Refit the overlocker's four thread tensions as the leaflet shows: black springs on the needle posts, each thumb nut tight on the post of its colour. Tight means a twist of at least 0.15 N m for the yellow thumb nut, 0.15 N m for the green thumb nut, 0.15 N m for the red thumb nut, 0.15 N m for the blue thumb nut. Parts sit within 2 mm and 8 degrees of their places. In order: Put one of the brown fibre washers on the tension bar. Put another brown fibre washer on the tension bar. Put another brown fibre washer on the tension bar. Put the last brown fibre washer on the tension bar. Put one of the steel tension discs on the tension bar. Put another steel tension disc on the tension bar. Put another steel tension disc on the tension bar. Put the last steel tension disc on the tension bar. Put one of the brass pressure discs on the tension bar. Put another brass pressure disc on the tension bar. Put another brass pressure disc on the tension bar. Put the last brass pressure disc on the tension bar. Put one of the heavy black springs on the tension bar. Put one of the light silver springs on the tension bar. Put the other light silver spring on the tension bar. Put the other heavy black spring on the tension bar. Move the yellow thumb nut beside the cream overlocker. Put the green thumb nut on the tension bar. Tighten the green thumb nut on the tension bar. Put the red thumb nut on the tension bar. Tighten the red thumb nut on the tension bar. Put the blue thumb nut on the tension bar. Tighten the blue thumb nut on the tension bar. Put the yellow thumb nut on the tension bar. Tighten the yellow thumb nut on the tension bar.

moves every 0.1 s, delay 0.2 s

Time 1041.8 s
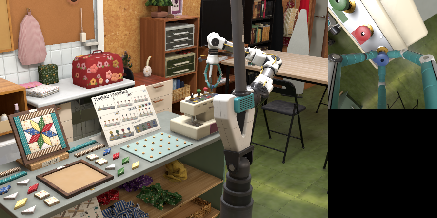C518 R578658865500600500550500587021t500484699i514509699m484508699e660615837

R500499498501570500500
R500499498501551500500
hold
R500498498500510500500
hold
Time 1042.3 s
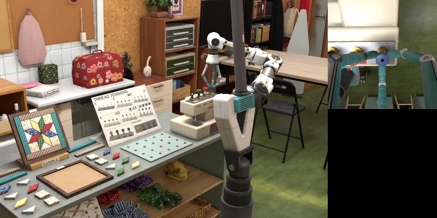C518 R578658865500600500598500521021t500484699i514509699m485509699e660615837

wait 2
R500499498500499500500t500507498i492495497m508495497
R500499498500495500500t500500499i499500500m500500501e503498498
R500499498500476500500t500499500i501500500m499500500
R500498499500454500500t500498500i501501500m499501500
R500499499500437500500t500498500i502500499m499501499
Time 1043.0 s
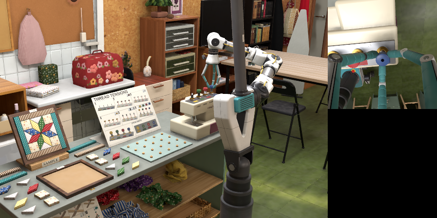C518 R578658865500600500598500520022t500483699i515509699m484509699e660615837

R500499499500430500500t500498500i502500500m498502500
R500499498500428500500t500497500i503501500m497502500e502504500
R500498498500427500500t500497500m498501500
R500498498500426500500i502501500
R500498498500426500500t500498500
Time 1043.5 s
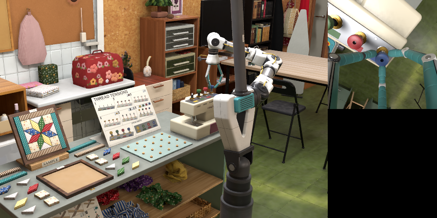C518 R578658865500600500554500584029t500480699i518510699m481511699e660615837

R500499498500427500500e500504501
R501499498500427500500
R500499498500427500500m500501500
R500499499500427500500e499502501
R500498499500427500500
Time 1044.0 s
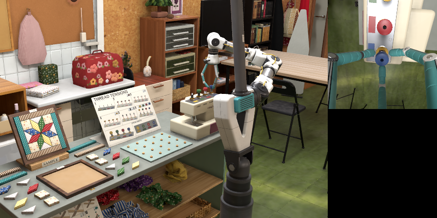C518 R578658865500600500455500589033t500477699i520511699m480511699e659616838

R500498498500427500500i501500500
R500498498500427500500
R500499498500427500500e500505501
R500499499500427500500
R500498498500427500500
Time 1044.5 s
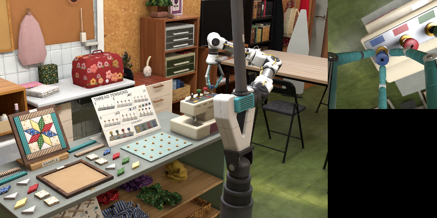C518 R578658865500600500400500507034t500476699i520511699m480512699e659618838

R500498498501426500500e501502500
R500499498501426500500
R500499498500427500500
R500499498500427500500
R500499499500427500500e501503500
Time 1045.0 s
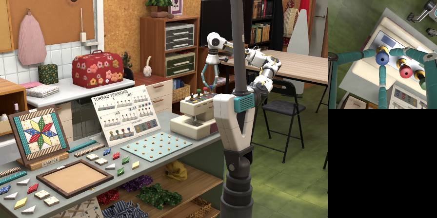C518 R578658865500600500444500417034t500476699i520511699m480512699e659618838

R500498499500427500500
R500498498500427500500
R500498498500427500500
R500499499500427500500e501504500
R500498499500430500500
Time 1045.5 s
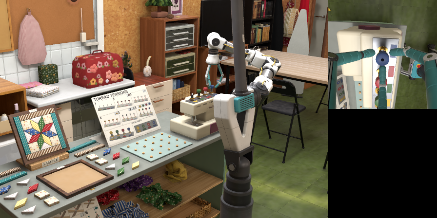C518 R578658865500600500543500410034t500476699i520511699m480512699e658619839

R500498498500450500500
R500498498500472501500
R500499498
hold
hold
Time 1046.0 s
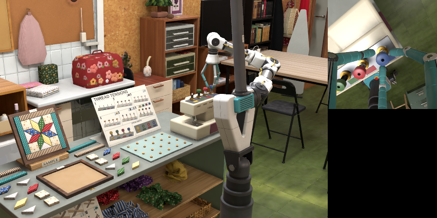C518 R578658865500600500596500471034t500476699i520511699m480512699e658620839

hold
Rt500504500i496498500m504497500
hold
Rt500504500i496498500
R500498498501501500500t500504500i496498500m504498500
Rt500504500i496498500m504498500
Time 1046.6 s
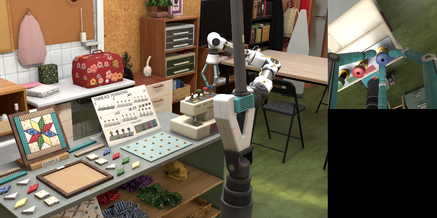C518 R578658865500600500596500474027t500480699i517510699m483510699e658620839

R500498498500505500500t500504500i500501500m499500500
R500498499500524500500t500502499i496498498m504497498
R500499499500546500500t500507498i489494496m511493496
R501499498500563500500t500512495i482490493m518490493e501497499
R501498498500570500500t500512496i482490494m518489493
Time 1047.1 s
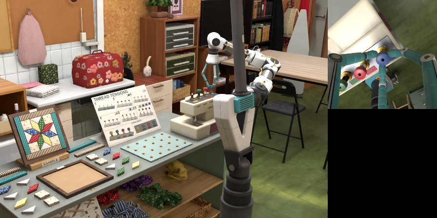C518 R578658865500600500592500461024t500483699i516509699m484509699e658620839

R500498498500572500500t500512496i482491494
R500498498500573500500i482492494
R500498498500573500500e501498499
R500498498500574500500
R500498498500574500500
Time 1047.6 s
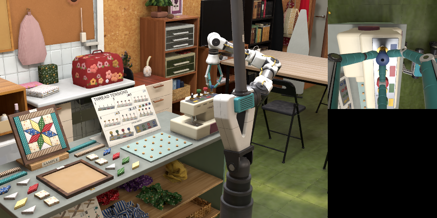C518 R578658865500600500508500400021t500484699i515508699m485509699e659620839

R500498498500573500500e501497499
R500498498500573500500
R500498498500573500500
R500498498500573500500
R500498498500573500500e501498499
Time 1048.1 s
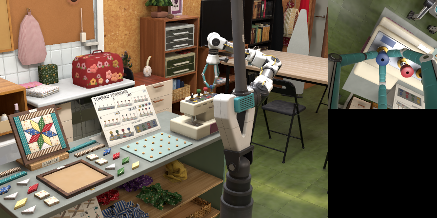C518 R578658865500600500418500443021t500484699i515508699m485509699e659618838

R500498498500573500500
R500498498500574500500
R499499498500574500500e501498499
R499498499500574500500
R499498499500573500500
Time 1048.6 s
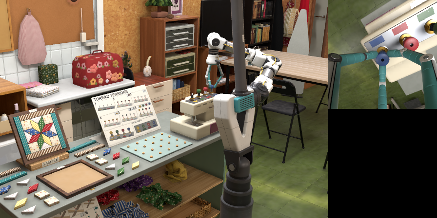C518 R578658865500600500409500542021t500484699i515508699m485509699e659617838

R500498499500573500500e501498499
R500498499500573500500i482493494m516490494
R500498498501573500500
R500499498501573500500e501498499
R500498499501573500500
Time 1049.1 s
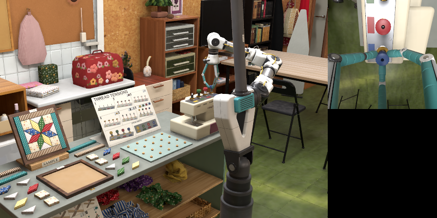C518 R578658865500600500490500599021t500483699i515508699m485508699e659616838

R500498499500573500500
R500498499500574500500e501498499
R500499499500574500500
R500498498501570500500
R500498498501550500500
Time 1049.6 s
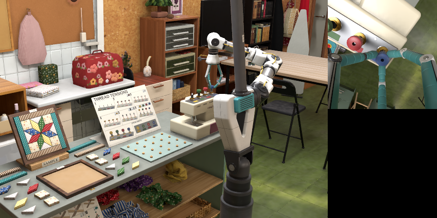C518 R578658865500600500581500559021t500483699i515508699m485508699e660615837

hold
R500498498500510500500m518491493
hold
hold
hold
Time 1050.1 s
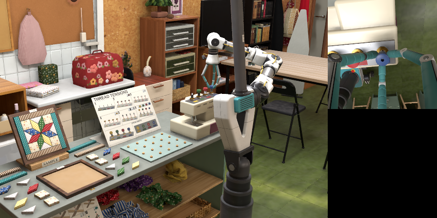C518 R578658865500600500598500519021t500484699i515508699m485508699e660615837

Rt500506498i491496497m509495497
R501498499500495500500t500499500i499500500m500500501
R501498499500476500500i501500500m499500500e502500499
R500499499500454500500t500499500i501501500m499501500
R500499498500437501500t500499500i502501500m499502499
R500499498500429500500t500498500i503501500m498502500
R500499498500427500500t500497500i503501500m498502500e500504501
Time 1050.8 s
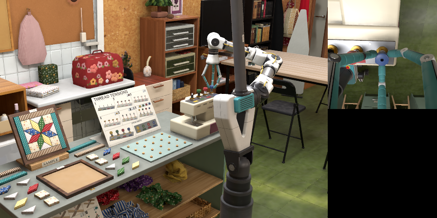C518 R578658865500600500592500539025t500481699i516509699m483509700e660614837

R500499498500427500500i502502500m498501500
R500498498500427500500t500498500
R500498498500427500500i501501500e501502500
R500499499500427500500m499500500
R500499498500427500500
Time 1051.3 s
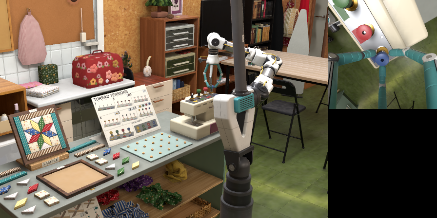C518 R578658865500600500505500600032t500478699i519512700m481511699e660616838

R500498498500427500500
R500498498500427500500t500499501
R500499499500426500500e499502501
R500499499500426500500
R500498499500427500500
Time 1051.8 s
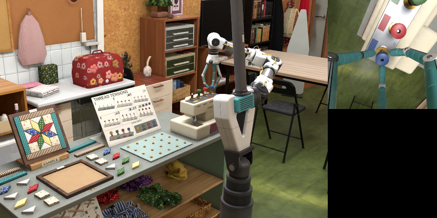C518 R578658865500600500423500564034t500477699i520512700m480511699e659617838

R500498498500427500500
R500499498500427500500e499503501
R500499498500427500500
R500498498501427500500
R500498498501427500500
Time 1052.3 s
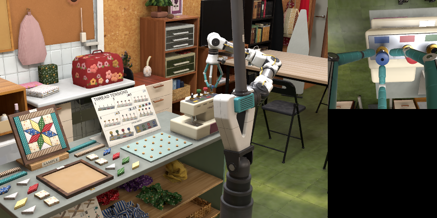C518 R578658865500600500410500456034t500476700i520512700m480511699e659618838

R500499498500427500500e501502500
R500499498500427500500
R500498499500427500500
R500498498500426500500
R500499499500426500500
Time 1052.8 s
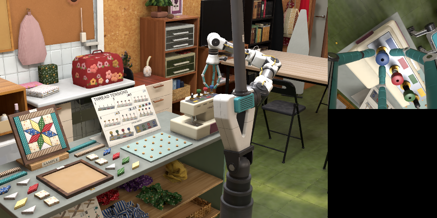C518 R578658865500600500482500402034t500476700i520512700m480511699e659619839

R500499498500427500500e501504500
R500499498500427500500
R500498498501431500500
R500498498500450500500
R500498499500472500500
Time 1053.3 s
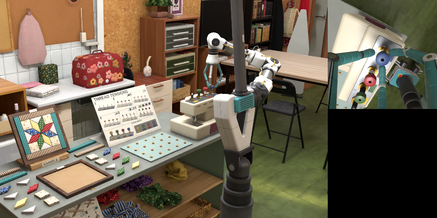C518 R578658865500600500576499435034t500476700i520512700m480511699e658620839

hold
hold
R500499498
hold
Rt500506500i496497500m504498500
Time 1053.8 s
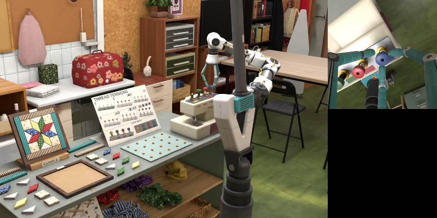C518 R578658865500600500596499474034t500476700i520512700m480511699e658621839

hold
Rt500506500i496497500m504498500
R500498498500501500500t500506500i495498500m504498500
Rt500501499i495498500m504498500
Rt500504499i496498499m503498499
R501498498500513500500t500509496i490494495m509494496
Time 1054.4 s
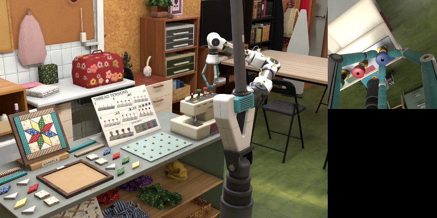C518 R578658865500600500596500473024t500483701i516509700m484509700e658621839

R500498498501535500500t500515495i484491493m516491493e503497498
R500498498501556500500t500516494i482490492m517490493
R501498498501568500500t500515495i482491493
R501498498500572501500
R501498498500573501500e502500499
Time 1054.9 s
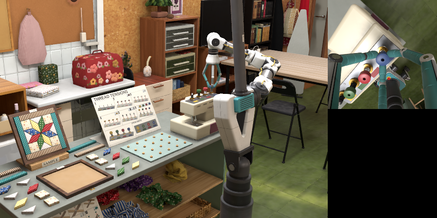C518 R578658865501600500578500438021t500484699i515508699m486509699e658620839

R500498498500573500500
R500498498500573500500e500495499
R500498498500573500500
R500498498500573500500
R500498498500573500500
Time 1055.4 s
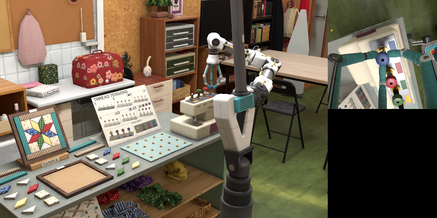C518 R578658865500600500487500401021t500484699i515508699m486509699e659619839

R500498498500573500500e501498499
R500498498500573500500m515488493
R500498498500573500500
R499498498500573500500
R499498498500574500500e501498499
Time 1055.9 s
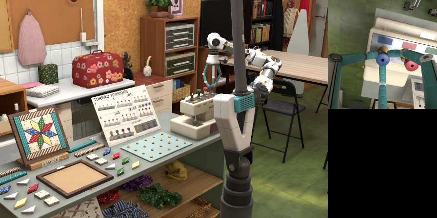C518 R578658865500600500404500470021t500484699i515508699m485509699e659618838

R500498498500574500500
R500498498500574500500
R500498499500573500500e501498499
R500498499500573500500
R500498499500573500500
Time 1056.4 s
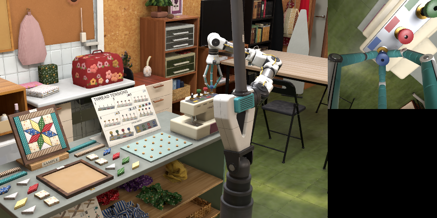C518 R578658865500600500426500568021t500484699i515508699m485508699e659617838

R500498498500573500500e502499499
R500498498500573500500
R500498498501573500500
R500498499501573500500e502496498
R500498499500574500500
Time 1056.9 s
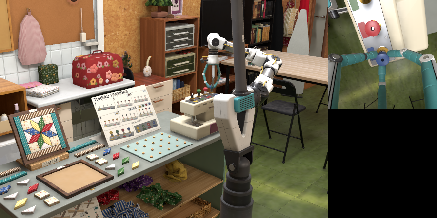C518 R578658865500600500521500598021t500484699i515508699m485508699e660616838

R500498499500574500500
R500498499500574500500
R500498498501561500500
R501498498501538500500
R501498498500517500500
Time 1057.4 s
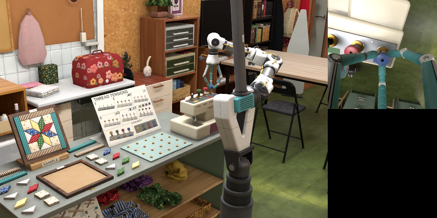C518 R578658865500600500591500541021t500484699i515508699m485508699e660615837

R501498498500505500500
hold
hold
Rt500511497i487493495m512492496
R500498498500495500500t500504499i495498499m504497499
R500498498500476500500t500499500i501500500m499500500e501498499
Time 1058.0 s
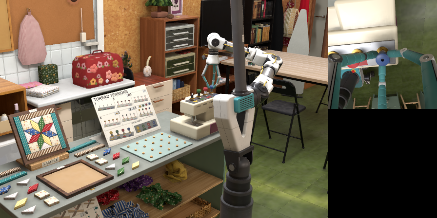C518 R578658865500600500598500519021t500484699i515508699m485508699e660615837

R500498498500455500500t500499500i501501500m499501500
R500498498500439500500t500499500i502501500m499501500
R500499498500432500500t500498500i502501500m499502500
R500499499500429500500t500496500i503501500m497502500
R500499499500429500500m498501500e500504501
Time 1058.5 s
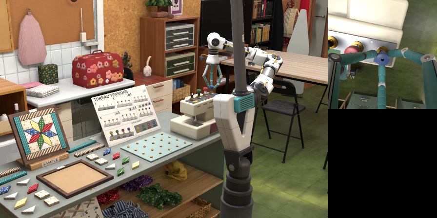C518 R578658865500600500578500563026t500481700i517510700m483509699e660615837

R500499499500429500500m498501500
R500498498500429500500t500499500i501501500
R500498498500429500500m499501500e501502500
R500499498500429500500
R500499498500429500500
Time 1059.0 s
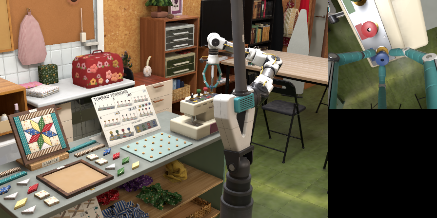C518 R578658865500600500489500599033t500477700i520511700m480511699e660616838

R500499498500428500500
R500499499500428500500
R500498499500429500500e501502500
R500498498500429500500
R500498498500429500500
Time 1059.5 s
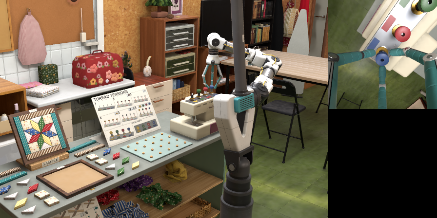C518 R578658865500600500414500552034t500477700i520512700m480512699e659618838

R500498498500429500500
R500499499500429500500
R500499499501429500500e501503500
R500499498501429500500
R500498498501429500500
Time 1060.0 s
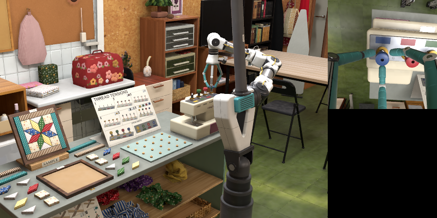C518 R578658865500600500411500455034t500477700i520512700m480512699e659618838

R500498498500429500500
R500499498500428500500e501503500
R500498498500428500500
R500498498500429500500
R500498498500433500500
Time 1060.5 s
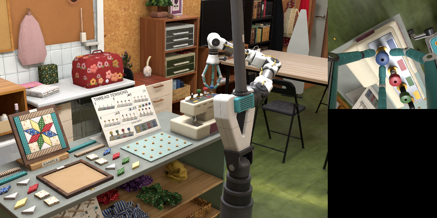C518 R578658865500600500501500400034t500477700i520512700m480512699e659619839

R500499499500451500500
hold
hold
hold
hold
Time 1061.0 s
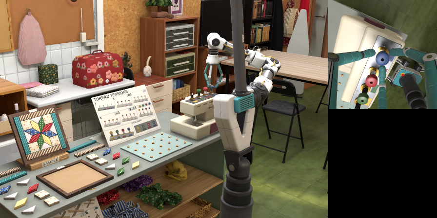C518 R578658865500600500567500426034t500477700i520512700m480512699e658620839

hold
Rt500505500i495497500m504498500
R500498498
Rt500505500m504498500
Rt500505500i495497500m504498500
R500498498500501500500t500501500i495497500m504498500
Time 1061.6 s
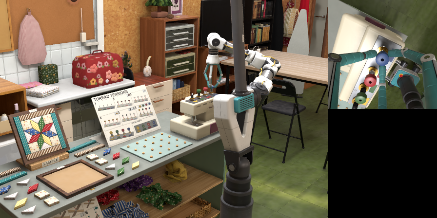C518 R578658865500600500567500426025t500482700i516509700m484510699e658620839

R500498498500505500500t500502499i498499499m501499499
R500498498500524500500t500508497i491495496m508495497e501497499
R500499499500546500500t500515495i483491493m516491494
R500498498501563500500t500518494i478488491m520488492
R500498498501570500500m520487492
R500498498500572500500m519487492e501498499
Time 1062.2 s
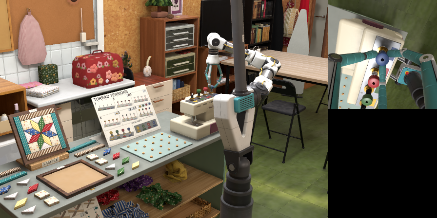C518 R578658865500600500550500414022t500483699i515508700m485509699e659620839

R500498498500573500500
R500498498500573500500i478489491
R500498498500573500500e501498499
R500498498500573500500
R500498498500573500500
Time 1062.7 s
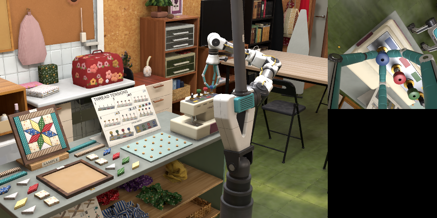C518 R578658865500600500445500417021t500484699i515508699m486509699e659619838

R500498498500573500500e501497499
R500498498500573500500
R500497498500573500500
R500498499500573500500
R500498499500573500500t500514495i482490492m516489493e501498499
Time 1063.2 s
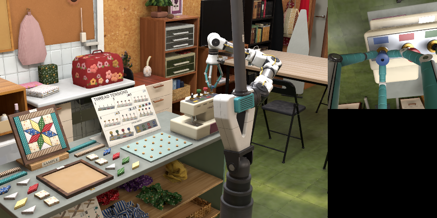C518 R578658865500600500400500495021t500484699i515508699m486509699e659618838

R500498498500573500500t500511496i484493494m512490495
R500497498500573500500
R500498498500574500500i483494494m511489495
R500497498500574500500e501498499
R500497498501574500500t500514496i480494493m513487494
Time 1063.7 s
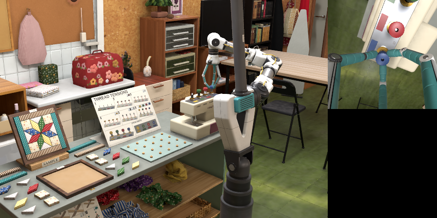C518 R578658865500600500444500583021t500483699i516507699m486510699e660617838

R500497498501573500500t500515495i477494492m514484493
R500498499500569500500t500517495i474497491m514479492e502496498
R500498499500550500500i473500492m513477492
R500498499500529500500i472503492m512476492
Ri471504491m512475491
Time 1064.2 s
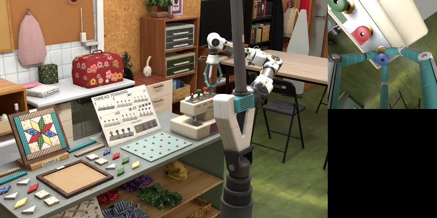C518 R578658865500600500542500591021t500484699i517501699m489513699e660616837

R501498499i472504491m511474491
hold
Ri474504492m512473491
R502498498500510500500
R502498498500529500500
